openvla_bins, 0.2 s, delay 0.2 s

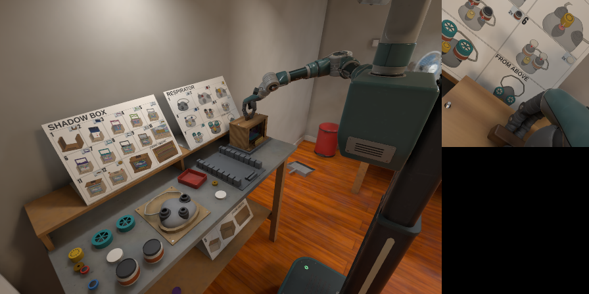R 157 -173 1168, 2 87 50, -76 -31 57, 11, tips 16 33 124, 24 60 125, 6 60 125, -10 43 56, -22 42 51. Base. Camera 1447, -4 -87 -50

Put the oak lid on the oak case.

128 128 128 128 128 128 48 128 124 129 128 131 128 128 131 128 128 128 128 128 128 128 128 128 128
